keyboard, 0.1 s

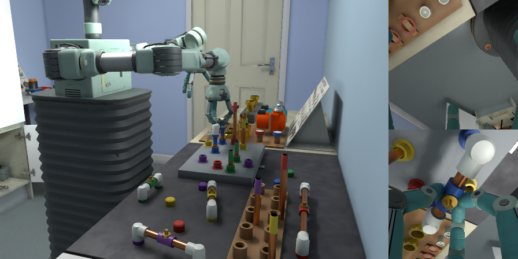R 91 308 1297, 2 100 -1, -95 3 31, 15, tips 0 -20 146, 6 11 141, -6 11 141. L 6 225 1535, 0 100 0, -34 0 -94, 142, tips 0 82 147, 71 -41 147, -71 -41 147. Base. Camera 441, 0 25 97, 100 0 0

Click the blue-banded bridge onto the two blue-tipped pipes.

R> x15
